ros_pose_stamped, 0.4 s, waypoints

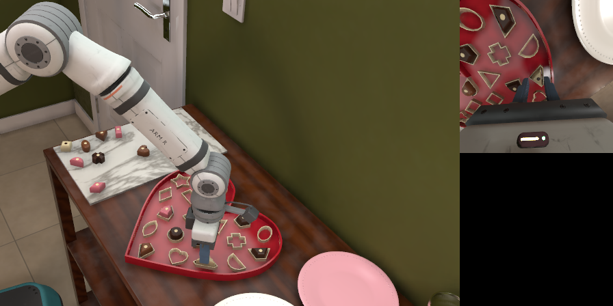R 572 -328 827, 0 -1 -100, -57 -82 0, 31. Base. Camera 270 -938 1657, 38 68 -63, 90 -43 8
pose: {position: {x: 0.5723, y: -0.3278, z: 0.8271}, orientation: {x: 0.955, y: -0.296, z: 0.003, w: 0.003}}
gripper: {position: 0.0307}
base: {forward: 0.0000, left: 0.0000, turn_left: 0.000}

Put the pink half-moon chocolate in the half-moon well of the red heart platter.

pose: {position: {x: 0.5075, y: -0.1803, z: 0.8506}, orientation: {x: 0.949, y: -0.314, z: 0.004, w: -0.001}}
base: {forward: -0.0001, left: 0.0000, turn_left: 0.000}
